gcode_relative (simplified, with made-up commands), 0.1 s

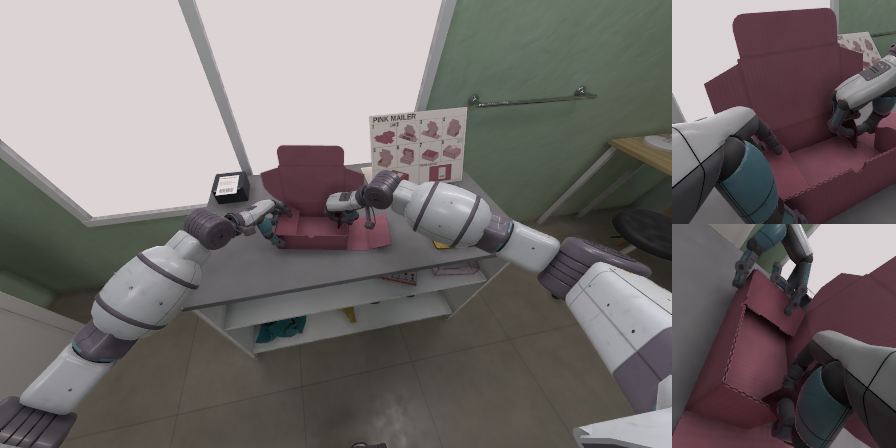R 748 -99 30, 26 -3 -97, 48 87 10, 0, tips 25 43 132, 30 62 134, 8 57 75. L 709 94 61, 8 -47 -88, -94 26 -23, 61, tips 22 -3 153, 23 -113 155, 8 -54 88. Base. Head -8 49. Camera 198 -11 636, 66 -9 -75, -14 -99 0

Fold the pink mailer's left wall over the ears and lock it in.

T2 G91 G1 X0.3 Y0.1 Z0.1 A3.8 B0.3 C1.4 S57.3
T2 M100 (thumb) -0.1 1.0 -0.2
